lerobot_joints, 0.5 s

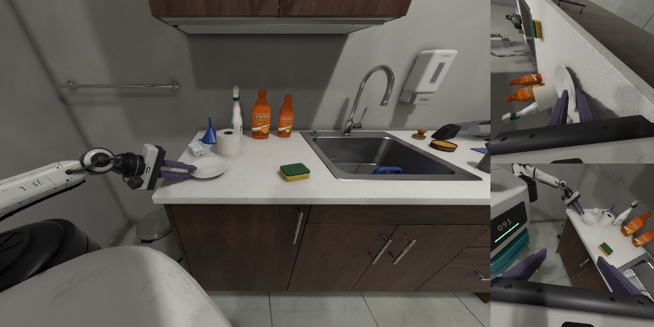R joints 92 37 -42 102 -59 90 -30, 374 -37 268, -5 76 -65, 95 24 21, 128. L joints 97 138 -98 123 -71 34 -120, 342 555 26, 86 -2 -51, -51 1 -86, 20. Torso joints 277. Camera 134 64 359, 60 61 -52, 71 -70 0
{"right_j1.pos": 91.6, "right_j2.pos": 36.9, "right_j3.pos": -42.0, "right_j4.pos": 101.6, "right_j5.pos": -58.9, "right_j6.pos": 90.0, "right_j7.pos": -30.4, "right_grip.pos": 100, "left_j1.pos": 97.1, "left_j2.pos": 138.0, "left_j3.pos": -98.3, "left_j4.pos": 122.7, "left_j5.pos": -70.9, "left_j6.pos": 34.1, "left_j7.pos": -119.9, "left_grip.pos": 16, "t1.pos": 276.5}

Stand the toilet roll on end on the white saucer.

{"right_j1.pos": 91.6, "right_j2.pos": 37.0, "right_j3.pos": -42.0, "right_j4.pos": 101.7, "right_j5.pos": -58.8, "right_j6.pos": 90.0, "right_j7.pos": -30.3, "right_grip.pos": 100, "left_j1.pos": 97.3, "left_j2.pos": 141.0, "left_j3.pos": -96.5, "left_j4.pos": 123.4, "left_j5.pos": -68.7, "left_j6.pos": 37.1, "left_j7.pos": -122.0, "left_grip.pos": 16, "t1.pos": 276.7}
